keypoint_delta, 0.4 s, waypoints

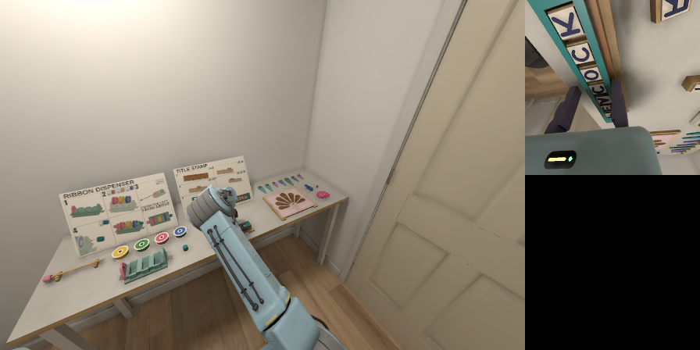R -168 691 653, 1 100 0, -47 1 88, 48. Camera 730, 0 50 86, 100 0 0

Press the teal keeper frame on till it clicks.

R500460490499500501500500501
